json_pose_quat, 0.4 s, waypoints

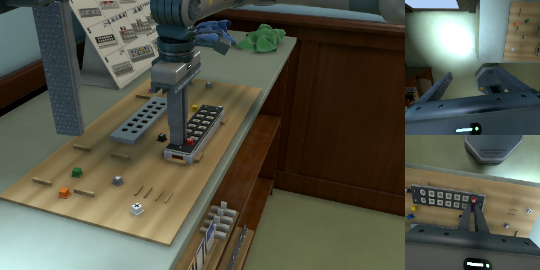R 539 -199 48, 0 0 -100, 16 99 0, 12. L 540 260 283, 0 0 -100, 0 -100 0, 128. Base. Camera 358 489 459, 16 -85 -50, -98 -19 1
{"right": {"position": [0.539, -0.199, 0.048], "rotation": [0.000, 0.079, 0.997, 0.000], "gripper": 0.012}, "left": {"position": [0.540, 0.260, 0.283], "rotation": [0.000, -1.000, 0.000, 0.001], "gripper": 0.128}, "base": [0.000, 0.000, 0.000]}

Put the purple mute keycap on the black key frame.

{"right": {"gripper": 0.027}}
